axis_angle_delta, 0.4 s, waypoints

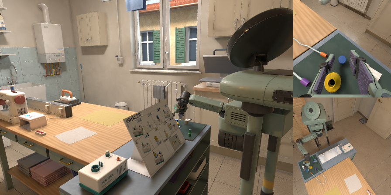R 806 -301 872, 57 -33 -76, -50 -87 0, 44. Base. Camera -123 808 1382, 73 -64 -24, -66 -75 -3

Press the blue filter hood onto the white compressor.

position: 0.1 -0.1 -3.3; rotation: -0.04 0.06 -1.00 0.2
base: 0.0 0.0 0.0
